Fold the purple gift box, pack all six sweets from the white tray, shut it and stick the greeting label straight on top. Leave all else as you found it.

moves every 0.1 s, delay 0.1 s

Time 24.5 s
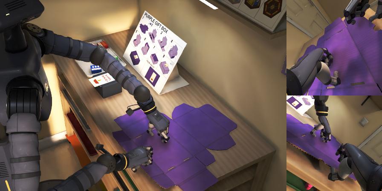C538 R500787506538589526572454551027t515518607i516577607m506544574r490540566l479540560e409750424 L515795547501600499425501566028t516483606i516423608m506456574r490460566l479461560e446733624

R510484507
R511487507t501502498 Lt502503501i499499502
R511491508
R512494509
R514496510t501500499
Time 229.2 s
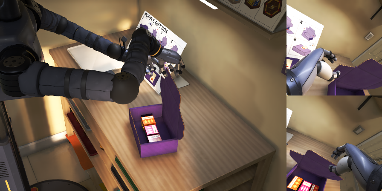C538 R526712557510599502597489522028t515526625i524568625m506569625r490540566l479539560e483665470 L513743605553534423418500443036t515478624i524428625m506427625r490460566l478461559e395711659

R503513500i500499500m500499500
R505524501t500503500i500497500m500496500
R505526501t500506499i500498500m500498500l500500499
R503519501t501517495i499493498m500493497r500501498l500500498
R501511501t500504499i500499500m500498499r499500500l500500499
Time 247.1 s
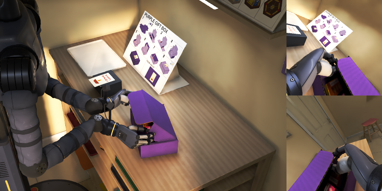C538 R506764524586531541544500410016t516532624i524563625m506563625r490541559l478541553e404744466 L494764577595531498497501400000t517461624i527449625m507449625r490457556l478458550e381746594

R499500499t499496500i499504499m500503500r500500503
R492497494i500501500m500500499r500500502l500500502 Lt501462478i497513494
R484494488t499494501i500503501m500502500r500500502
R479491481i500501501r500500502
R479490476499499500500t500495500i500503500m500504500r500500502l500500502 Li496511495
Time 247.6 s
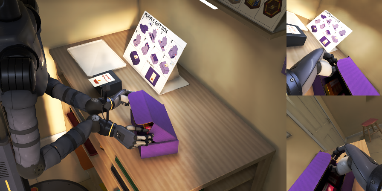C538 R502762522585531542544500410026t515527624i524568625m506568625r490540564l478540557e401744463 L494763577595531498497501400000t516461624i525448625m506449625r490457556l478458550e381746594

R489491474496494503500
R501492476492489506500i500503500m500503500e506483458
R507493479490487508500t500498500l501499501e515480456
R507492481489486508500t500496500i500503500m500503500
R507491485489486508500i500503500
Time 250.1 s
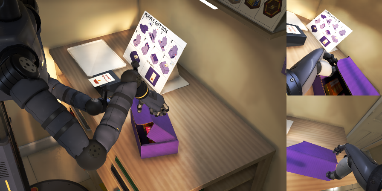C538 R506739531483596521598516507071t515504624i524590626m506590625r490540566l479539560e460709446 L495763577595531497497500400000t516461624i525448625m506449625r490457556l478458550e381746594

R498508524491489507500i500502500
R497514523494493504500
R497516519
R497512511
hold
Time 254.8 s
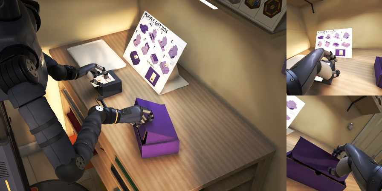C538 R499763541552583522581445517045t515517624i524577625m507577625r490541561l478540555e440726447 L449758610566575501455540420029t515475624i524431626m506432625r490460566l479461559e347723641

R497510499500500501500 L467503514512507511500e490468525
R497510499499500503500t500504500i500498500m500497499 L468504514513507512500e493467524
R496510499498500507500t500501500i500499500m500499500 L468504515513507512500
R494509498498500511500t500497500i500501500m500501500 L467504514512507511500
R493508498497500513500t500495500i500502500m500502500 L467504514512507511500
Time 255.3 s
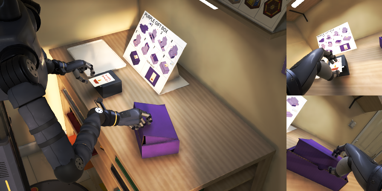C538 R497767541547586520585450518042t516520624i524576625m507578625r490541561l478540555e439727447 L431760618550586512436546438029t515475624i524431626m506432625r490460566l479461559e342705654

R493507499497500513500t500498500i500501500m500498500 L468504514512507511500
R495507499497500512500t500498500i500501500m500498500 L474503511510506510500
R496507499497500512500t500495500i500504500m500501500 L481502508507504507500
R496507499498500511500t500490500i500509500m499506499r500500502l500500502 L490501504504502503500
R497507499498500510500m499507499l500499502
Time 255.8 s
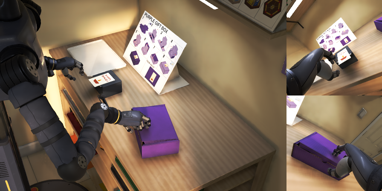C538 R493771540526595516593471520053t516514624i524580625m507584626r490541561l478540555e442726447 L417762625538590522423544453029t515475624i524431626m506432625r490460566l479461559e344691663

R499506499499500507500t499494500l501499503
R500505499499500504500i500502500r500500502
R501506499r500500502e504499501
R501506500l500500502
Rm500499501r500499501
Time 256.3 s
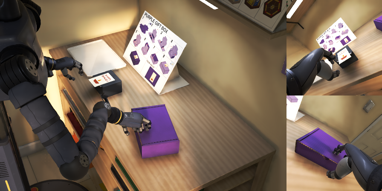C538 R492774540518597515596479521067t515506624i524587625m506590625r490541564l479539558e444725448 L417762625538590523423544453029t515475624i524431626m506432625r490460566l479461559e344690663

Rr500499501l500500501
hold
Rm499499501
hold
Rm499498501
R502496500t500503500i500499500m500499500 L502502500501500499500
R504486500t501508500i500496500m500497500r500500499l500500499 L504505499503499496500
R508478499500497500500t501512500i500494500m500495499r500500497l501500497 L507508498506499491500t500499500i500501500
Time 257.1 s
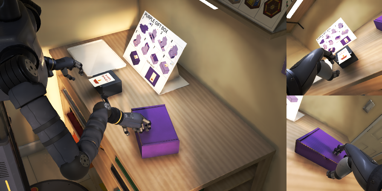C538 R492774540518597514596479521066t515507624i524587625m506589626r490540566l478539560e444725448 L417763625538589523424545453029t515475624i524431626m506432625r490460566l479461559e343691663

R511479498499491500500t501515499i499492500m500492499 L509512497508500487500
R512484496497486501500t499499500i500498500m500495500r500500502l500500501 L511515496509500485500
R513490495497483501500r500500502l500500502 L512516496510500485500
R513493495497481501500t499494500i501500500m500499500r500500502e515474485 L512516496510500485500m500501500
R514495495497481500500i500499500r500500501e515473487 L512516497510500484500
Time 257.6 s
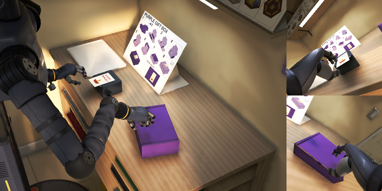C538 R497765538515598514590481538051t515515624i524581625m506581625r490540565l478539559e450717443 L423768624557574535437567461027t515474624i524432626m506432625r490460566l479461559e338706651

R513494495497481500500t500502500 L515515501508500485500t500498500i500502500
R513494495497482501500t501507500i499497500m500497500r500500499l500500499 L520513507507500488500t501493498i499504499m500502499r500499499l500500499
R513494495497482501500t500501500i500499500m500500501r500500501l501500500 L521508511505500493500t500499500i500501500m501500500r500500501l500501500
R513495496498481501500t500505500i500497500m500498500r500500499 L515504509502500497500t500496499i500502499m500502499r499500500l500500499
R514496495497481501500t500501500i500497500m500497500r500500501l500500501 L508501505t500500501i500502501m500502501r500500501l500500501
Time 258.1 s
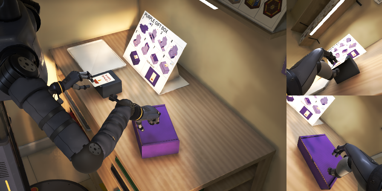C538 R504762535509599512572485568046t515518624i523578625m506579625r490540565l479539559e458703437 L432774626572553545455585472021t515470623i523435625m506434625r490460565l479461559e342719641

R514496496497482501500t500502500i500499500m500498500 Lt500497501i500504501m500504501
R513496497497482501500t500506500i500497500m500496500r500500499l500501499
R513497497497481500500t500499500i500499500m501500500r500500501l501500500 Lt500499500i500502499m500501500
R515498498497481500500t500504500i500497500m500498500r500500499l501500499e517474511 Lt500493498i500505498m500504498r500500499l500500499
R515499498497482501500t499500500i500497500m500497500r500500501l500500501 Lt500498500i500501500m500503500r499500500l501500500
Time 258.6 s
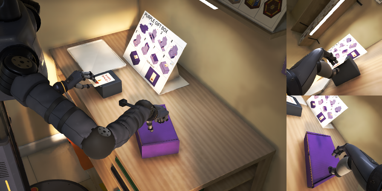C538 R511761533505599509545490589039t515522624i523575625m506576625r490540565l479539559e467689439 L434775627572553545455585472016t515468625i524439626m506437626r490460566l479461560e343720641

R515498499497482501500t500503500i500495500m500495500 Lm500502500
R514499500497481501500m500495500 Lt500502501
R514500500497481500500t500504500i500499500m500499500r500500499l500500499 L500500500
R514501500497481500500t500502500i500498500m500497500r500500499l501500500 Lr501500500
R515501500497481500500m500499500
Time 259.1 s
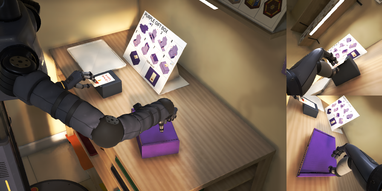C538 R519760532502600504513496599032t515523624i523570625m506571625r490540566l478539560e472687447 L434775627572553545455585472012t515466625i524440626m506440625r490460566l479461560e343720641

R515501500497481500500t501505499i500496499m500496499r500500499l500500499
R513501500497483501500t500499500i501500500m501500500r500500501l500500501
R510500500498487500500t500504500i500498500m500498500r500500499l500500499
R506499500499492500500t500500501m500498501r500500501l500500501
Rt500503500m500498500l501500500
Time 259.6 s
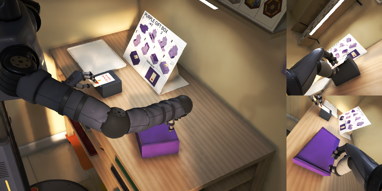C538 R526761532500600500482500598027t515526624i524568625m507569625r490540566l479539559e476690460 L434775627572553545455585472012t515467625i524440626m506440625r491460566l479461560e343720641

Rt499500500l500500501
hold
Rt500499500 Lt500494500i500506500m500505500
hold
Lt500494500i500507499m500505500
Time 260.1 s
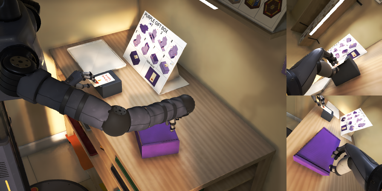C538 R527760532500600500479500598024t515527624i523567625m507567625r490540566l478539560e477690462 L434775627572553545455585472007t515464625i524442626m506442625r491460566l479461560e343720641

Lt500494500i500506499m500505500
Lt500499499i500502499m500505500
Lt500495498i499502499m500501499
Lt501489496i499504498m499503498r499500498l500500498
Lt501484495i498506498m499505497r500500497
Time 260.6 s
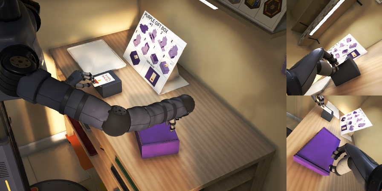C538 R527760532500600500479500598024t515527624i523567625m507567625r490540566l478539560e477690462 L434775627572553545455585472001t515461625i524446625m507445626r491460566l479461560e343720641

Lt502484494i498508497m499507496l500500497
L500499500t502486495r500500497
L499496500m500508496r500500497l501500497
L498492499
L497488498r500500497l501499498
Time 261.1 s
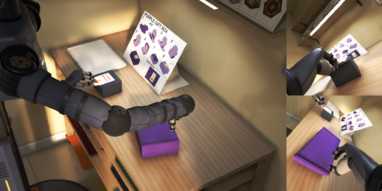C538 R527761532500600500480500598024t515527624i523567625m507567625r490540566l478539560e477690462 L434773627572553545455585472000t515458624i524446625m506446625r490460562l479461556e343720642

L496482497l500500498e498490509
L495474498
L497470497t501488496m499506497r500499497l500500498
L499468496
L508472489500501500500
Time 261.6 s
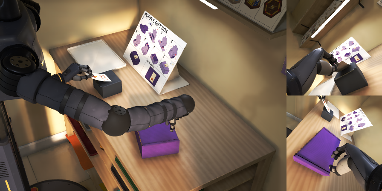C538 R527760532500600500480500598024t515527624i523567625m507567625r490540566l478539560e477690462 L432761625572553545455585472000t515457624i523447625m507446625r491459558l479460553e341714646

R500500500 L523480479501504499500r499499499l500499499
L535488471501506498500
L541495467500507498500
L543499466500508498500r500499499l500499499
L543500467501508499500
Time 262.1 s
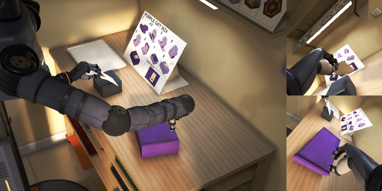C538 R527761532500600500479500598024t515527624i523567625m507567625r490540566l478539560e477690462 L448754612576552539454586476000t515457624i523447625m506446625r490458557l479459552e345720642

L543500467501508499500
L543500466500508499500
L544500466500508498500e534523481
L544500466500507498500e536520482
L543500467500507499500
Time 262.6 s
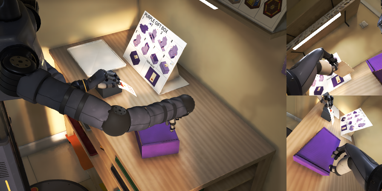C538 R527761532500600500479500598024t515527624i523567625m507567625r490540566l478539560e477690462 L471753594582549529454587483000t515457624i523447625m506446625r490458556l478458551e360734631

L543500467500508499500
L541501465500508499500
L538501462500507499500
L531502457500505500500
L522504451
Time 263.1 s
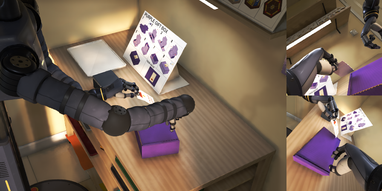C538 R527761532500600499480500598024t515527624i523567625m507567625r490540566l478539560e477690462 L492753575586547519454588490000t515457624i523447625m506446625r490458556l478458551e379742619

L515506447
L512506446
L510505452
L508503464
L505503478
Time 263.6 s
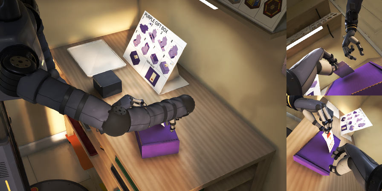C538 R527761532500600500480500598024t515527624i523567625m507567625r490540566l478539560e477690462 L500756548586547518454588490000t515457624i523447625m506446625r490458556l478458551e391745597

L502501491
hold
hold
L500500500
L500505500
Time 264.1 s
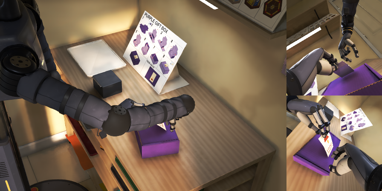C538 R527760532500600500480500598024t515527624i523567625m507567625r490540566l478539560e477690462 L501757544586547518454588490000t515457624i523447625m506446625r490458556l478458551e393745592

L499513499
L497519499
L497521499
R499502505 L498519500
R497504513e503499509 L499516501t500489496r500499500
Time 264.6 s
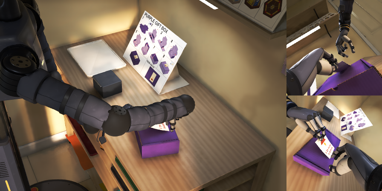C538 R527761532500600500480500598024t515527624i523566625m507567625r490540566l478539560e477690462 L500765544586547518454588490000t515457624i523447625m506446625r490458556l478458551e394745591

R495507523 L500513501
R494510531 L501510501
R494510528 L501506500
R496505514
R499501503
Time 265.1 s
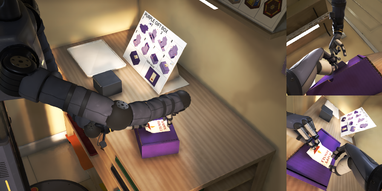C538 R524765544500600499479501598024t515527624i523566625m507567625r490540566l478539560e478692470 L500770544586547518454588490000t515457624i523447625m506446625r490457556l478458551e395744590

L500500500
hold
R499504505
R497512513
R497516514
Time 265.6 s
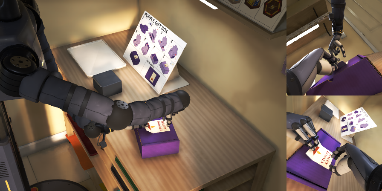C538 R524766546500600500479500598024t515527624i523566625m507567625r490540566l478539560e478693471 L500770544586547518454588490000t515457624i523447625m506446625r490457556l478458551e396744590

R498514508
R499512502
R499511500
R496508499
R490508497t499501500
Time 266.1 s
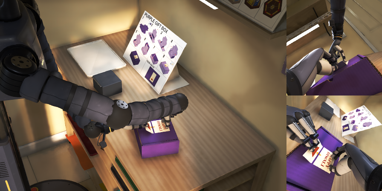C538 R523772549500600500480500598025t515527624i523566625m507567625r490540566l478539560e477696477 L500770544586548518454588490000t515458624i523447625m506446625r490457556l478458551e396744590

R484508496t501506499i500498500m500498500r500500499l501500499e499500485
R480508495t504511498i500496499m499496499r500500497l501500497
R479508494t505513497i500495499m499495498
R481509494t504508498m500497499r500500497l501500497
R486508496t502500501i500501501m500500501r500500497l501500497
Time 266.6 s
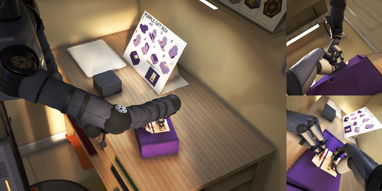C538 R516772548501600500480500598008t515538622i523560623m506562623r490540563l479539557e477696470 L500770544586547518454588490000t515458624i523447625m506446625r490457556l478458551e396744590

R492507497t500495502i501504502m500502502
Rt500493502i501506502r500500497l500500498
Rt500492502m500504501r500501498l500501499
Rt500492502r500502499
R497510497t500492503i501506502m501504502r500501501l500500501
R497515497t500492502r500500503l500500502 L501499500
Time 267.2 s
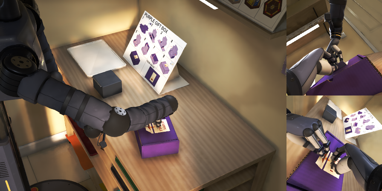C538 R514773547501600500480500598008t515537622i523559623m506562623r490541560l479540554e476696467 L500770544586547518454588490000t515458624i523447625m506446625r490457556l478458551e396744590

R497518497i501506502m501503502l500499503 Lt500494498i499503499m500503498
Rt500491502r500500502 L501499500t500499500i500499500m500501500
R497518497498499501500m500504502r500500502 Lt500501500i500498500m500498500
Rl500500501 Lt500502500i500497500m500497500
Ri501507502 Lt500503499i500496500m500495500
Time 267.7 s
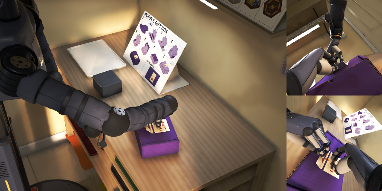C538 R514773547501600501480500598009t515536622i523559623m506561623r491541563l479539557e476696467 L500770544586547518454588490000t515460625i523446625m506445625r490457556l478458551e396744590

Lt500503499m500497500
Lt500502499
hold
Lt500504500i500497500m500497500r500500503l500501501
L502499500t500505500r500501504l501502505
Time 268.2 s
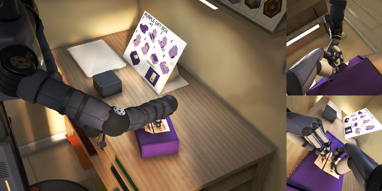C538 R514773547501600500480500598009t515536621i523559623m506561623r491541564l478539558e476696468 L500770544586547518454588490008t515465624i523442625m506442625r490457556l478458551e396744590

Rr500500501 L501499500t501506500i500496500m500496500r500502507l500501504
Rl500500501 L499499500t501504499r500501504l500501503
L496499499t501503499i500497500m500498500r499500503l500500502
L493498498t500500499r500500502
L489498497m500499500r500500502l500500502
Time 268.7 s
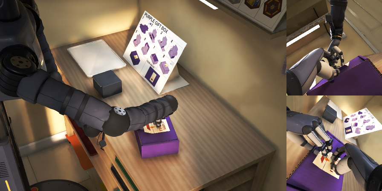C538 R514773548501600500479500598009t515536621i523559623m506561623r491541565l478539559e476696467 L499769544586547518454588490021t516473624i523437625m506437625r490458563l478460556e395744591

L486498496
L483498495t499497499r500501501l500500502
L482498494t499496499r500501501
L491500498
Lr500500501l501500501
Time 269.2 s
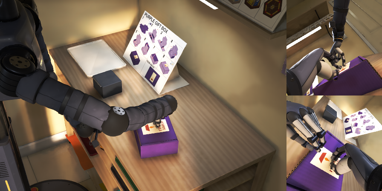C538 R513773548501600500480500598009t516536622i523559623m506561623r491541565l478539559e476696468 L492767542586547518454588490020t515471624i523436625m506437625r490459565l478460558e390745591

Lr500500501
hold
L502501501l500501501
R497515496 L500497505500500502500t500502500i500497500m500497500
R493510495498500501500 L495491511499501505500
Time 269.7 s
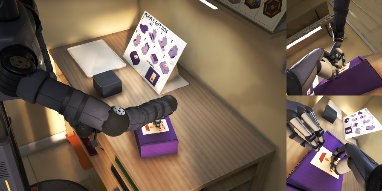C538 R513773548501600501480500598009t516536622i523559623m506562623r491541565l478539559e476696468 L491767542586547518454588490019t515471624i523436625m506437625r490460566l479461560e389745592

R488508494498501501500 L492485521499503509500t500505500i500495500m500495500
R484507494 L491482532499506512500
R481508494 L493482539500509514500t500505500i500495500m500495500
R480508494 L496484542500511514500e484491551
R480508494e497498489 L499486543500512514500t500505500i500495500m500495500e494486556
